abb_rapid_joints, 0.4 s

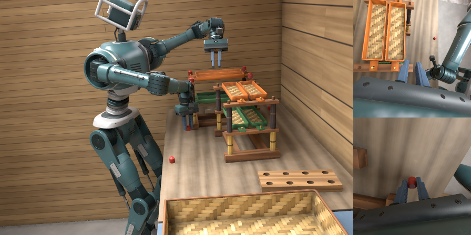R joints 83 10 -107 104 -102 75 -47, 342 26 849, 0 0 -100, -59 -81 0, 22. L joints 114 40 -95 97 118 -67 -17, 490 70 1159, 16 -51 -84, -95 -30 0, 18. Torso joints 412. Base. Camera 1066 -1546 1478, -42 85 -31, 90 42 -8
T_ROB_R: MoveAbsJ [82.6,9.7,-106.7,103.7,-101.9,74.6,-47.0], vmax, fine, tool0;
T_ROB_R: g_MoveTo 22.5;
T_ROB_L: MoveAbsJ [113.6,40.3,-94.9,96.7,118.1,-66.9,-16.9], vmax, fine, tool0;
T_ROB_L: g_MoveTo 17.8;
Set_torso [411.6];
Set_base [0.0,0.0,0.0];

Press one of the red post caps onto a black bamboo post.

T_ROB_R: MoveAbsJ [88.9,19.2,-100.6,103.3,-93.8,79.5,-34.5], vmax, fine, tool0;
T_ROB_R: g_MoveTo 0.1;
T_ROB_L: MoveAbsJ [122.9,41.8,-98.8,101.6,120.2,-90.7,-25.7], vmax, fine, tool0;
Set_base [0.0,-0.2,0.0];
